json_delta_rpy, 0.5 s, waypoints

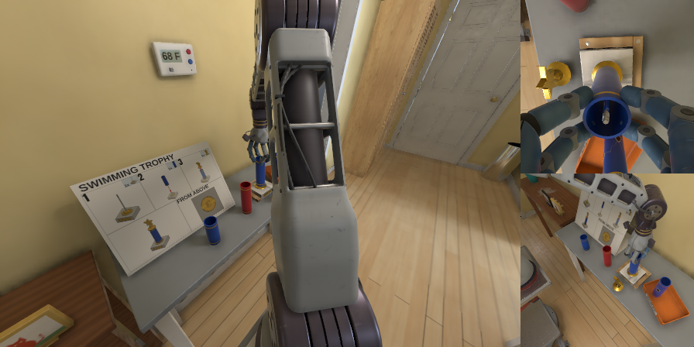R 751 -375 175, -1 1 -100, 100 -1 -1, 24, tips 19 -20 146, 18 20 146, -18 19 145, -18 -19 146. Camera 292 124 544, 57 -62 -55, -74 -68 0

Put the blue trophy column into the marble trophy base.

{"arm": {"position": {"x": 0.0, "y": -0.1, "z": -5.7}, "rotation": {"roll": -0.1, "pitch": -0.1, "yaw": 0.0}, "grip": 0.20, "thumb": {"thumb_x": 0.0, "thumb_y": -1.1, "thumb_z": 0.0}, "index": {"index_x": 0.0, "index_y": 0.9, "index_z": -0.1}, "middle": {"middle_x": 0.0, "middle_y": 1.0, "middle_z": -0.1}, "ring": {"ring_x": 0.0, "ring_y": -1.1, "ring_z": 0.0}}}
